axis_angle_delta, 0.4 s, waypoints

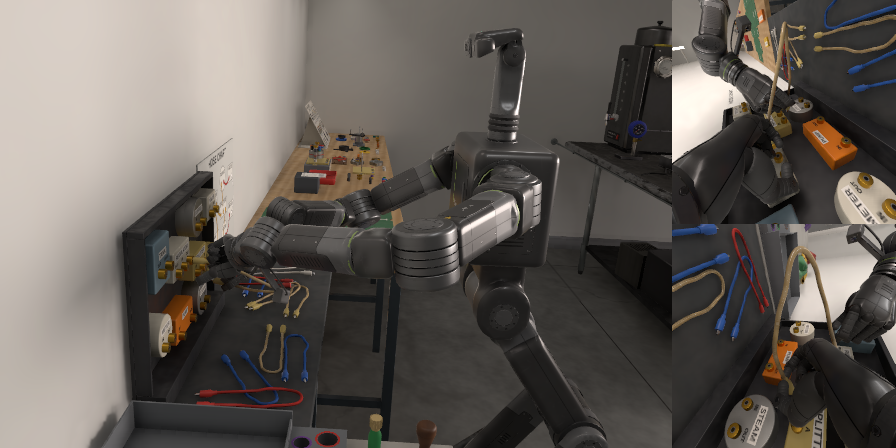R 599 87 966, 72 0 -69, 0 100 0, 0, tips 18 36 105, 19 53 107, 6 45 63, -10 42 56, -22 42 51. L 608 223 1042, 86 -9 -51, 17 98 10, 13, tips 18 -27 106, 17 -67 108, 6 -44 74, -10 -40 66, -21 -39 59. Base. Camera 326 1339 1513, 2 -96 -29, -100 -3 4

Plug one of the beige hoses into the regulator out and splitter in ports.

right position: 1.3 0.3 1.1; thumb: 0.2 1.4 -0.8; index: 0.3 -1.4 -0.9; middle: 0.0 -0.1 0.0; ring: 0.0 0.0 0.0; little: 0.0 0.0 0.0
left position: 0.0 0.0 0.0; gripper: 1.4; thumb: 0.0 0.0 0.0; index: 0.0 0.0 0.0; middle: 0.0 0.0 0.0; ring: 0.0 0.0 0.0; little: 0.0 0.0 -0.1
